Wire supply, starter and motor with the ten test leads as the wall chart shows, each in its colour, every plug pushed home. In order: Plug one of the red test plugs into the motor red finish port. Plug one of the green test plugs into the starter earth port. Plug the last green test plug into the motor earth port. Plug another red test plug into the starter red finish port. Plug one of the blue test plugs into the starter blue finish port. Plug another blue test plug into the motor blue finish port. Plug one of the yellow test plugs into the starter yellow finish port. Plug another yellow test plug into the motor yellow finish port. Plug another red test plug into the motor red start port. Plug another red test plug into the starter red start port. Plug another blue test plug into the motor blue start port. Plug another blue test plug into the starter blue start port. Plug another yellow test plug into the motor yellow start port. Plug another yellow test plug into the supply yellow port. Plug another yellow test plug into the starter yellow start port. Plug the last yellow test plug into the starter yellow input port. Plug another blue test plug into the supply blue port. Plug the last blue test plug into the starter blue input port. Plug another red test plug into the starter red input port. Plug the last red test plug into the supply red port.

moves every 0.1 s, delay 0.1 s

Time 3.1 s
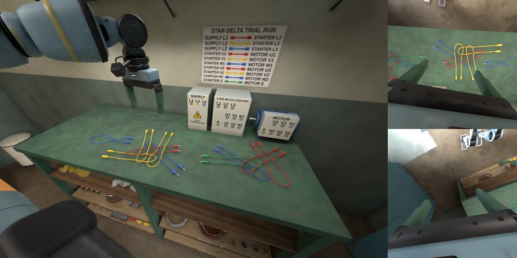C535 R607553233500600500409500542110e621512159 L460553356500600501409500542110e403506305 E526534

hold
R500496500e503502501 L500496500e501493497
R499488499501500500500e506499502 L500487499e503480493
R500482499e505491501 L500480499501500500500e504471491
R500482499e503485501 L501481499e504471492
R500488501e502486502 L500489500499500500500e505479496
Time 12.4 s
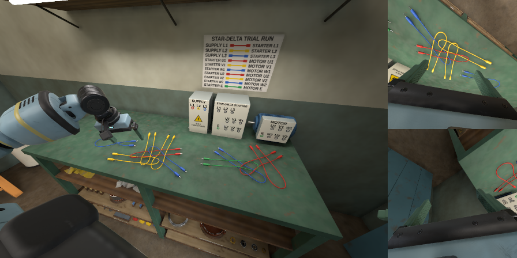C535 R631594280531586540421500561110e636565185 L432593360509595531401510497110e371556292 E526534

L533506503508509503500e513514515
L532503502507509503500e513511515
L530501502507508502500e513508514
L528500501507507502500e513507513
L524498501506507501500e512505511
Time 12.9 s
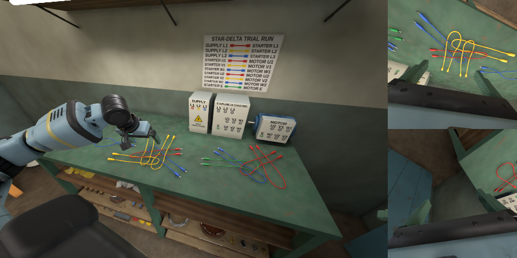C535 R631594280530587540421500561110e636565185 L450595361509590542401504514110e378563301 E526534

L520497500505506501500e508503508
L515498500505504501500e506501506
L511498499503503501500
L506499500
L502500500
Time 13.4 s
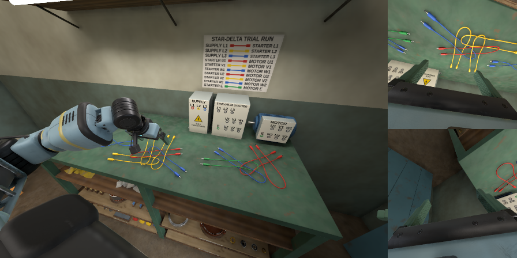C535 R631594280530586540421500561110e636565185 L459594361511587548403500523110e383565305 E526534

hold
hold
E491504
E468514
L500500500501500500500 E438528
E416538
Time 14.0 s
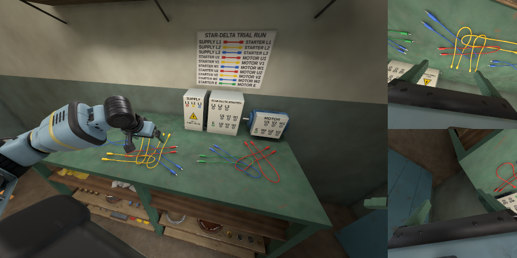C536 R627594289528586542417500555110e639564195 L450594358508587549401500516110e379565297 E522536

E412540
E431531
hold
hold
hold
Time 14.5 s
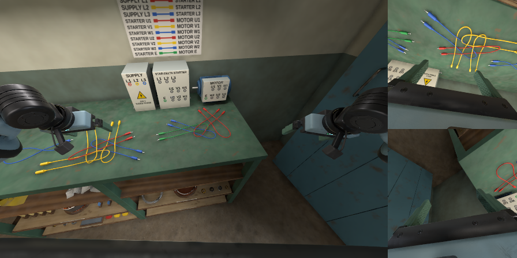C546 R597590331511586549402500522110e642561247 L407590332490586549402500480110e362561250 E501546

hold
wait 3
B502499504
B509497514
B519493529
B530490544
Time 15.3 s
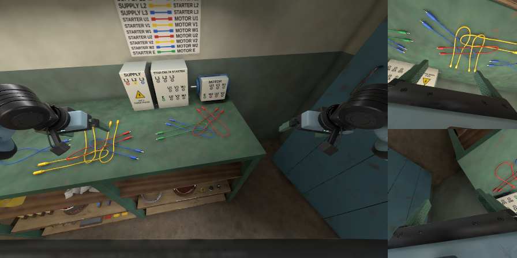C546 R596590332510586549402500521110e642561253 L406590332489586549402500479110e362561249 E500546

B538487557
B544486566
B546486569
B547486571
B545486568
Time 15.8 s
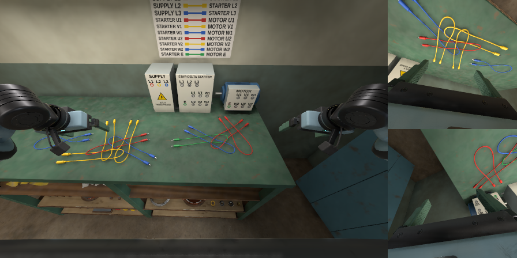C546 R596590332510586549402500521110e641561255 L406590331489586549402500479110e361561247 E500546

B540487561
B534489552
B525492540
B515495525
B506498509
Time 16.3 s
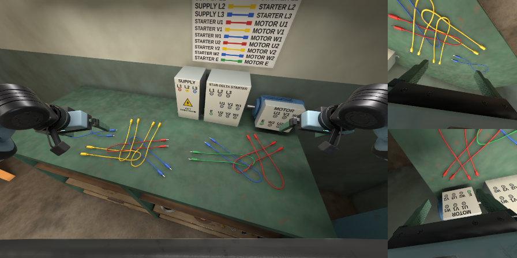C546 R596590332510587549402500521110e641561249 L406590331489587549402500479110e362561247 E500546

hold
hold
hold
hold
hold
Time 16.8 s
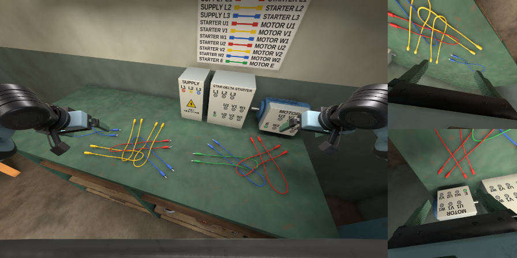C546 R596590332510586549402500521110e642561249 L406590332489586549402500479110e362561249 E500546

hold
R500501500500501500460
R501506503500505500460
R502512507500511500460
R503522512500520500460
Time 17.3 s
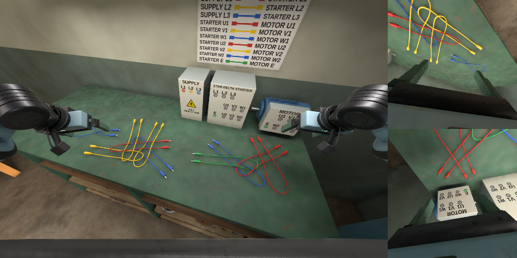C546 R597592333513586549403500526079e640563251 L406590332489586549402500479110e362561249 E500546

R504530516500527499460
R505533518500529499469
R505534518500530500500
R505534517500530500500
R504534515500529499500
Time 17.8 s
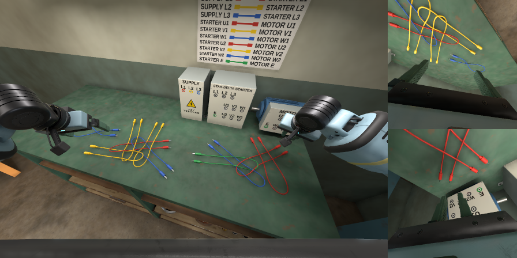C546 R599608341534587536428500569026e629575265 L406590331489587549402500479110e362561249 E500546

R503534513500524499500e477516519
R502532510500518500500
R502524505501510500500
R500515501501504500500
R500507500
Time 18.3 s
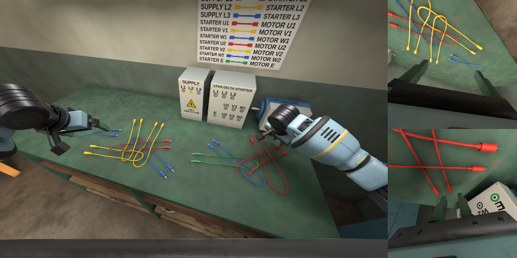C546 R600624346545587522455500590026e620582270 L406590332489587549402500479110e362561249 E500546

R500502501500500500500
hold
hold
hold
R503504500
R505510500500499500500
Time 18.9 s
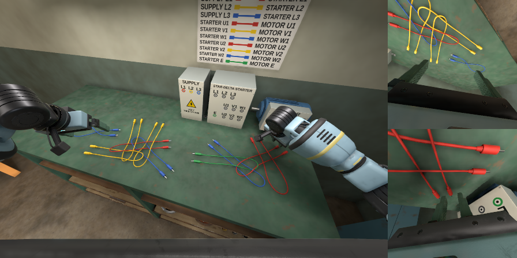C546 R600625347545587522456500590026e620583270 L406590332489586549402500479110e362561249 E500546

R507515499
R508516499500499500500
R506513500500499500500
R503508500500499500493
R501504500
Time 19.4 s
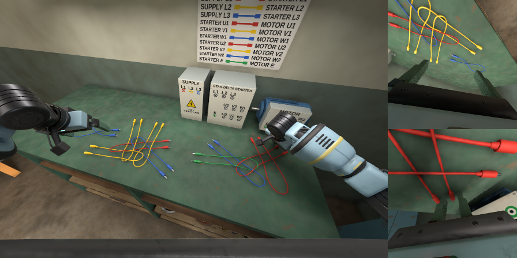C546 R603632347545587523454500589026e621584268 L406590332489586549402500479110e362561249 E500546

R501501500500500500481
R500500500
hold
hold
R500499499
R499494495
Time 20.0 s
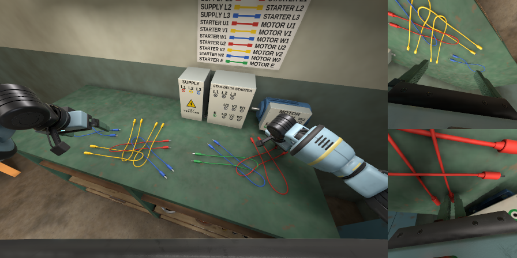C546 R604633347545587523454500589010e621584268 L406590332489586549402500479110e362561249 E500546

R497487490
R494478483500499500500
R492469478500498499500e514487492
R490462478500495499500
R488458480501492498500
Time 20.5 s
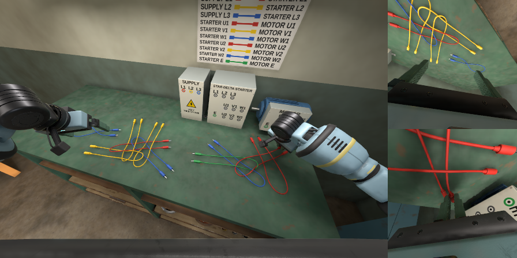C546 R601624340544586524453500588010e625581265 L406590332489586549402500479110e362561249 E500546

R485456484501488497500
R483453489502484496500
R481452495503480496500
R481452500504477495500e506480503
R480452503505475495500e506479503
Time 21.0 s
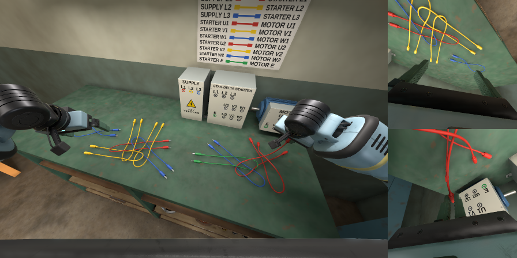C546 R593599332541582539432500573010e630573264 L406590332489586549402500479110e362561249 E500546

R479452504506474496500e506481501
R479453505507474497500e506482499
R479453505507474497500
R479453504507474498500
R480452504508475499500
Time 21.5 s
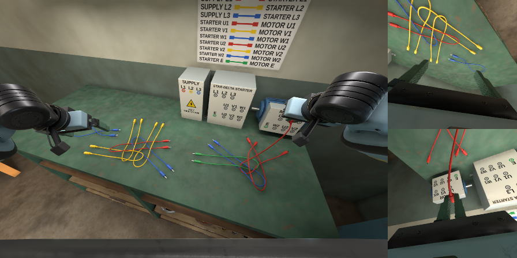C546 R581571334520573566404500528010e633561264 L406590332489586549402500479110e362561249 E500546

R481450503508476499500
R482449502509478500500
R484447501510481501500
R486445500510485501500e501484503
R487444498511488502500
